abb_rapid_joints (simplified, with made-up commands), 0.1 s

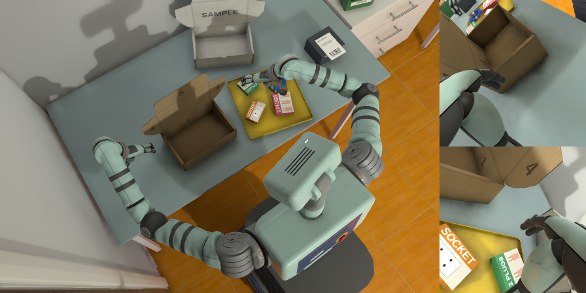R joints 51 60 -32 102 93 -78 27, 556 -219 886, -3 2 -100, 79 62 -2, 81, tips 13 -26 94, 17 105 94, 3 106 95. L joints 59 42 -5 66 125 -142 -13, 572 322 897, -7 17 -98, -7 98 17, 81, tips 13 27 93, 18 -106 94, 4 -105 95. Torso joints 195. Base. Camera 23 306 2256, 29 -18 -94, -58 -82 -2
T_ROB_R: MoveAbsJ [51.2,60.0,-31.6,102.1,93.4,-78.5,26.8], v10, fine, tool0;
T_ROB_R: g_MoveTo 80.6;
T_ROB_R: Set_thumb [13.0,-26.3,93.6];
T_ROB_R: Set_index [17.4,104.8,93.8];
T_ROB_R: Set_middle [3.4,105.6,94.8];
T_ROB_L: MoveAbsJ [59.1,42.0,-5.3,65.9,125.2,-142.0,-13.0], v10, fine, tool0;
T_ROB_L: g_MoveTo 80.6;
T_ROB_L: Set_thumb [13.1,26.5,92.9];
T_ROB_L: Set_index [17.9,-105.5,93.8];
T_ROB_L: Set_middle [3.8,-105.1,95.4];
Set_torso [194.7];
Set_base [0.0,0.0,0.0];

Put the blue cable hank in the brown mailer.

T_ROB_R: MoveAbsJ [47.5,61.8,-28.5,95.8,97.4,-75.5,13.7], v300, fine, tool0;
T_ROB_R: Set_thumb [13.0,-24.3,94.6];
T_ROB_R: Set_index [17.4,103.8,94.8];
T_ROB_R: Set_middle [3.3,103.9,95.4];
T_ROB_L: MoveAbsJ [59.1,42.0,-5.3,65.8,125.1,-142.0,-13.0], v10, fine, tool0;
T_ROB_L: Set_thumb [13.0,26.4,92.9];
T_ROB_L: Set_index [18.1,-104.9,93.8];
T_ROB_L: Set_middle [3.7,-105.3,95.3];
Set_base [0.0,-0.1,0.0];
